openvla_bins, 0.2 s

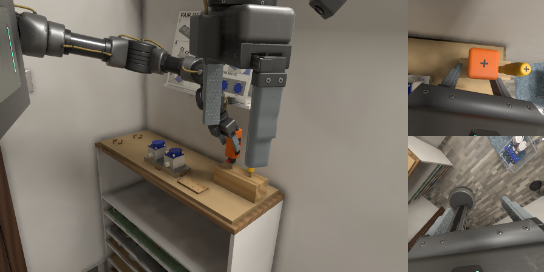R 29 -5 310, -5 93 35, 32 35 -88, 110. L 94 29 1029, 36 72 60, 61 31 -73, 62. Base. Camera 570, 5 -93 -35

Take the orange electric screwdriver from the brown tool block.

128 128 128 128 128 128 255 136 127 133 129 119 123 143 128 128 128
